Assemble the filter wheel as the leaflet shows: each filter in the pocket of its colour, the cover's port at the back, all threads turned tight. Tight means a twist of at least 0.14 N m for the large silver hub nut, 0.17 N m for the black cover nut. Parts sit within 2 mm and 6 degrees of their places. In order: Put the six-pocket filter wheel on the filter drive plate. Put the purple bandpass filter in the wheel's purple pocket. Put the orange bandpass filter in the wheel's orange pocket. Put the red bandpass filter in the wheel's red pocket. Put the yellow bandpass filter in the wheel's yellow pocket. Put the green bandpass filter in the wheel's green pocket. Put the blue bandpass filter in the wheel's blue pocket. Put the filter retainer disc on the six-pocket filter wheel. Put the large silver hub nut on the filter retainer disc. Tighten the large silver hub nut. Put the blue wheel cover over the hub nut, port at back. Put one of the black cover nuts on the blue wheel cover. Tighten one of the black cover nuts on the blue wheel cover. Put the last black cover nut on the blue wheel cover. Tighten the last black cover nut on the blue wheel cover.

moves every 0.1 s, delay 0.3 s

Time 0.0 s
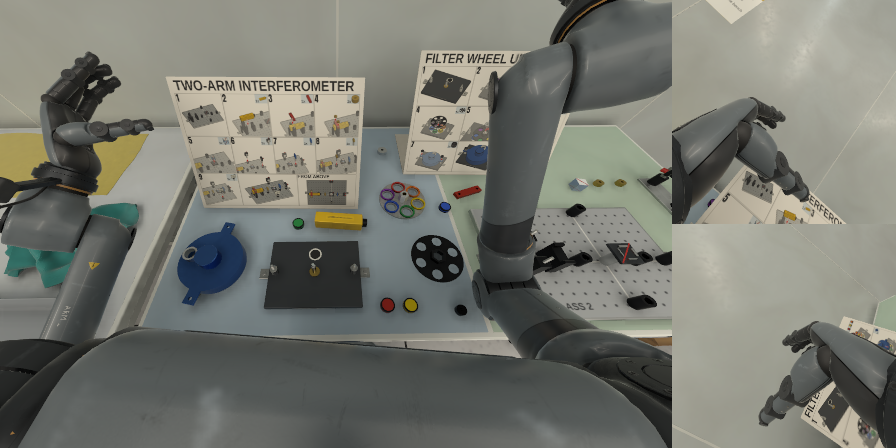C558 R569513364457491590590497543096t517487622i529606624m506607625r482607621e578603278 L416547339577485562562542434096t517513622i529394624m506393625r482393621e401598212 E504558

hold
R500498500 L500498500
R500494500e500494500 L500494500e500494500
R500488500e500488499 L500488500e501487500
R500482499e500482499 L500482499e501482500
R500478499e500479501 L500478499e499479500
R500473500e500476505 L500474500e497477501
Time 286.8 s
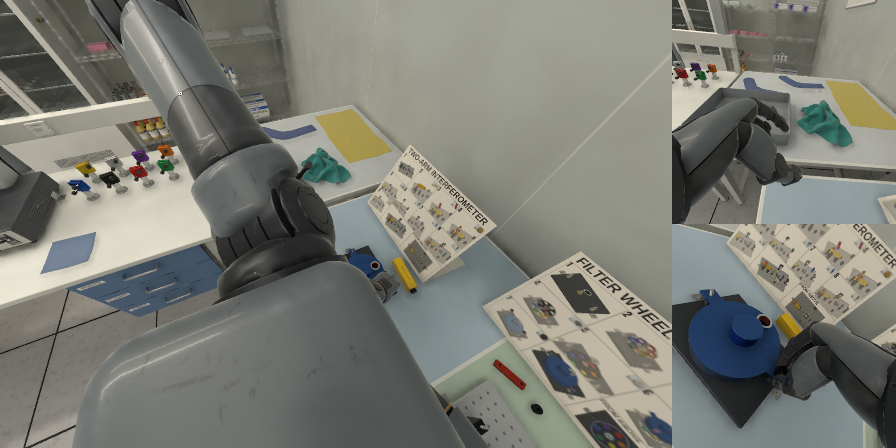C553 R534673315500600500574500567012t517532623i525561625m506560624r487541557e556608218 L472633395546577545570500428037t517491624i527417625m506456575r487460566e447516336 E566553

R501500500499501499500t500502500i500499500m500499500e502496504
R501500499500502500500t500499500i500501500m500501500r500499501e504496504
Rt500499500i500502500m500502500
Rt500499500i500502500m500503500
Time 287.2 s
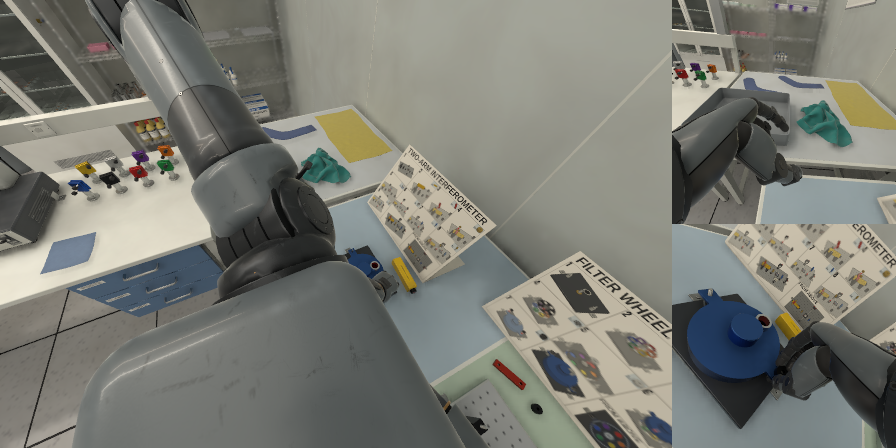C553 R534673316500600500575500566014t517531623i525561625m506561624r487542557e556607219 L472633395546577545570500428037t517491624i527417625m506456575r487460566e447516337 E566553

R500500500500498500500t500498500i500502500m500503500
R500499500500490500500t500497500i500504500m500504500
R499500500500470500500t500497499i500503500
R500500499500453501500t500499500i500503500m500503500r500500503e545481489
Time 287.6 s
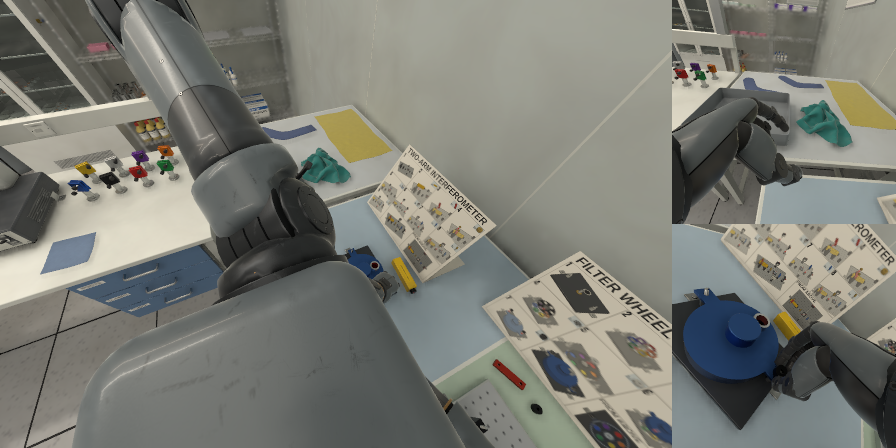C553 R534674315500600500575500566019t517528624i525564625m506563624r487541557e556607220 L472632395546577545570500428037t517491624i527417625m506456575r487460566e446516337 E566553

R501500498501446501500r500499505e549470495
R501499498501445501500r500499506
R499500498500444501500r500499506e536449520
R498499499500448501500r500500504
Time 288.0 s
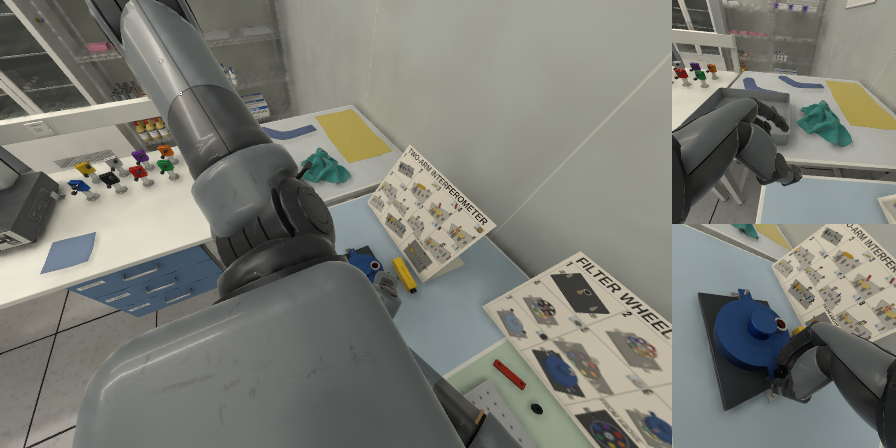C553 R534674315501600500524500597024t517526623i525567625m506567624r487541560e572599217 L472633395546577545570500428037t517491624i527417625m506456575r487460566e446516337 E566553

R500498500500457502500
R500499500500466502500r500500501
R502499500500479501500r500500501
R503499500500492500500
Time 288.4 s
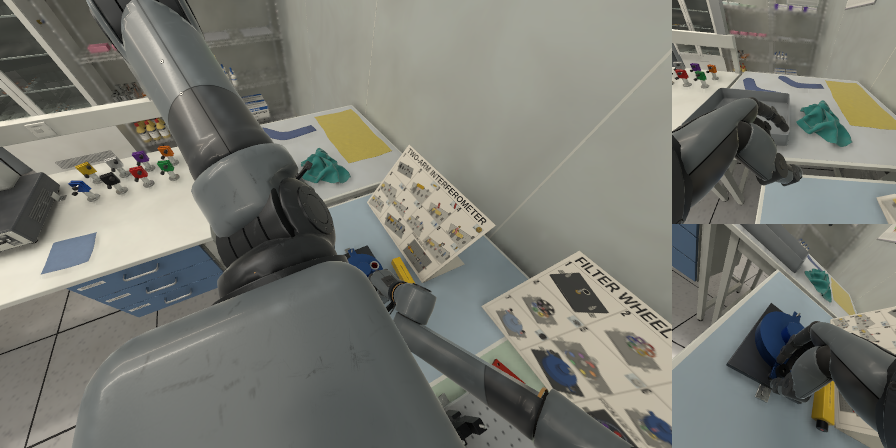C553 R534674314501600500451501587025t517526624i525567625m506567624r487540566e582576230 L472633395546577545570500428037t517491624i527417625m506456575r487460566e446516337 E566553

R501499499
hold
hold
hold
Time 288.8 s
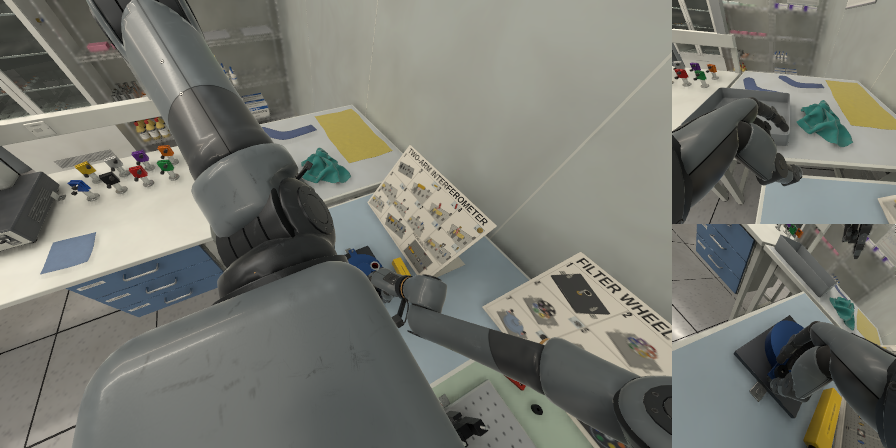C553 R535674314500600500435500576025t517526624i525567625m506567624r487540567e578563240 L472633395546577545570500428037t517491624i527417625m506456575r487460566e447516336 E566553

hold
R499500501
R499500500
hold
